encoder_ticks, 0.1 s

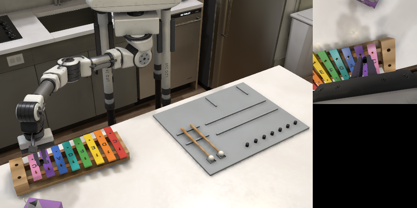R joints 64 97 -85 53 -87 98 -28, 769 -409 116, 0 -1 -100, 30 -95 1, 13. Torso joints 637. Base. Camera 1746 -129 1041, -80 11 -59, 14 99 0
2779,3156,1077,2651,1054,3167,1728,13,637,0,0,2048

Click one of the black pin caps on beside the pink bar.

2756,3150,1066,2574,1042,3155,1673,0,637,0,0,2048
